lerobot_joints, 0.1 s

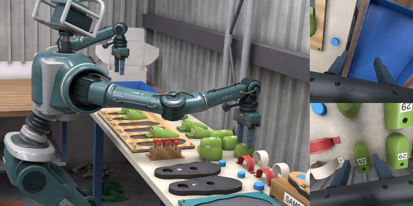R joints 82 42 -61 45 69 -103 1, 586 -441 57, 0 0 -100, 3 100 0, 52. L joints 104 73 -79 103 100 -112 32, 400 390 170, 1 0 -100, 0 100 0, 60. Torso joints 256. Base. Camera -469 -1900 633, 41 88 -24, 91 -41 5
{"right_j1.pos": 82.0, "right_j2.pos": 41.8, "right_j3.pos": -60.5, "right_j4.pos": 45.4, "right_j5.pos": 68.7, "right_j6.pos": -102.6, "right_j7.pos": 1.3, "right_grip.pos": 48, "left_j1.pos": 103.8, "left_j2.pos": 73.3, "left_j3.pos": -79.2, "left_j4.pos": 103.1, "left_j5.pos": 99.6, "left_j6.pos": -112.0, "left_j7.pos": 32.2, "left_grip.pos": 55, "t1.pos": 256.1, "forward.pos": 0.0, "left.pos": 0.0, "turn_left.pos": 0.0}

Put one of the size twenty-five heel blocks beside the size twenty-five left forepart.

{"right_j1.pos": 79.4, "right_j2.pos": 42.0, "right_j3.pos": -60.2, "right_j4.pos": 45.9, "right_j5.pos": 68.6, "right_j6.pos": -100.2, "right_j7.pos": 1.1, "right_grip.pos": 48, "left_j1.pos": 103.9, "left_j2.pos": 73.3, "left_j3.pos": -79.2, "left_j4.pos": 103.2, "left_j5.pos": 99.6, "left_j6.pos": -112.0, "left_j7.pos": 32.3, "left_grip.pos": 55, "t1.pos": 256.2, "forward.pos": -0.1, "left.pos": 0.0, "turn_left.pos": 0.0}
